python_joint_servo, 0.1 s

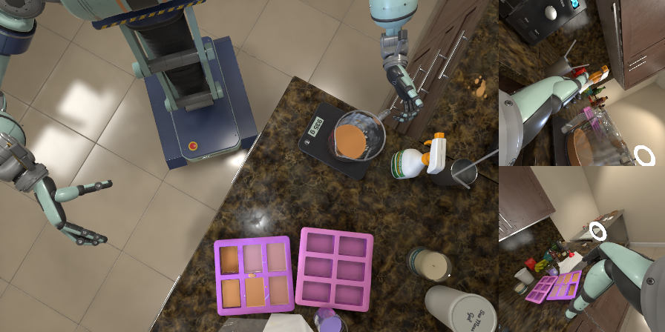R joints 28 48 -8 127 -123 63 -99, 546 -197 1199, 29 82 -49, 95 -31 4, 96, tips 15 -12 123, 21 106 124, 4 106 125, -13 107 122. L joints -19 85 -26 81 59 54 117, 477 547 1022, 59 -80 7, -81 -59 4, 0, tips 64 -96 80, 23 -81 105, 5 -84 111, -13 -78 106. Torso joints 486. Camera 608 105 1921, -10 3 -99, 27 96 1
right.servo_j([0.489, 0.845, -0.146, 2.224, -2.153, 1.099, -1.724])
right.gripper.move(0.096)
right.move_thumb(0.015, -0.012, 0.123)
right.move_index(0.021, 0.106, 0.124)
right.move_middle(0.004, 0.106, 0.125)
right.move_ring(-0.013, 0.107, 0.122)
left.servo_j([-0.338, 1.483, -0.454, 1.411, 1.030, 0.938, 2.037])
left.gripper.move(0.000)
left.move_thumb(0.064, -0.096, 0.080)
left.move_index(0.023, -0.081, 0.105)
left.move_middle(0.005, -0.084, 0.111)
left.move_ring(-0.013, -0.078, 0.106)
torso.move(0.486)

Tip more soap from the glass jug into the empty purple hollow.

right.servo_j([0.488, 0.845, -0.146, 2.224, -2.155, 1.099, -1.724])
left.servo_j([-0.350, 1.478, -0.433, 1.481, 1.057, 0.896, 1.975])
left.move_thumb(0.063, -0.096, 0.079)
left.move_middle(0.005, -0.085, 0.112)
left.move_ring(-0.014, -0.078, 0.106)
